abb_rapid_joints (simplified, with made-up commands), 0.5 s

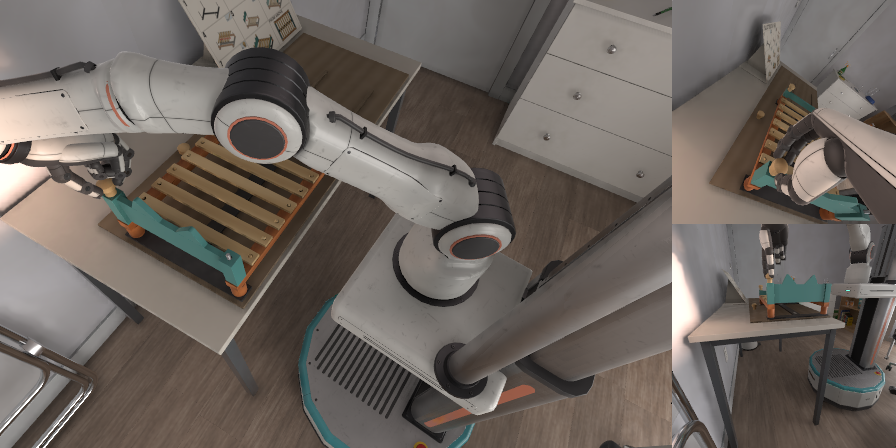R joints -32 53 52 -71 120 86, 683 247 987, 1 0 -100, -4 -100 0, 20, tips 13 45 175, 34 85 177, 8 87 177, -14 59 82, -30 58 74. Torso joints 541. Base. Camera 81 421 1617, 24 -48 -84, -83 -55 8
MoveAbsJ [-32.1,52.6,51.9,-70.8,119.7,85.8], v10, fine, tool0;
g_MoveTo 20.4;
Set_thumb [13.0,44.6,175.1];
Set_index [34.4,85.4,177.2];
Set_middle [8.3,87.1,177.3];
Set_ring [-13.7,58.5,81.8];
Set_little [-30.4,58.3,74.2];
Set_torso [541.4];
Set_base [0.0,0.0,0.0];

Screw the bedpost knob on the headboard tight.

MoveAbsJ [-31.5,55.7,46.3,-73.1,126.8,84.3], v50, fine, tool0;
g_MoveTo 6.5;
Set_thumb [21.2,56.5,172.3];
Set_index [32.5,80.1,175.3];
Set_middle [8.3,81.3,175.4];
Set_ring [-14.7,60.5,79.8];
Set_little [-30.4,59.3,72.1];
Set_base [0.0,-0.1,0.0];
